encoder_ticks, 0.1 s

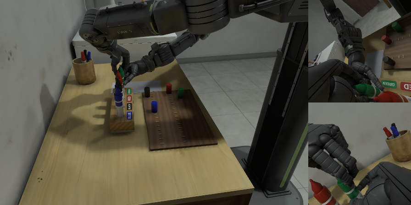R joints 17 26 -49 92 -33 -24 145, 560 -40 829, 47 82 -34, 87 -50 0, 6, tips 12 26 104, 13 52 104, 5 38 53, -8 36 47, -18 35 43. L joints 73 3 -87 38 118 -76 -113, 565 -38 869, 16 -17 -97, 71 70 -1, 11, tips 10 -28 104, 20 -55 105, 5 -49 104, -8 -36 47, -18 -35 43. Torso joints 736. Base. Camera 555 682 1195, -13 -83 -54, -99 16 -1
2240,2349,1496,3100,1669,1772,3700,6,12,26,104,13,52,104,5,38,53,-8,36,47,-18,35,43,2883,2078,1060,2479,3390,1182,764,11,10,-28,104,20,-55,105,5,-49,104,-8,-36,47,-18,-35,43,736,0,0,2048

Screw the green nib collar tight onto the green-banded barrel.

2241,2350,1495,3100,1671,1773,3700,0,16,62,85,20,20,86,5,38,53,-9,36,47,-18,35,42,2879,2157,1047,2636,3357,1319,1005,11,10,-27,104,20,-56,105,5,-50,104,-8,-36,47,-18,-34,43,736,0,0,2048
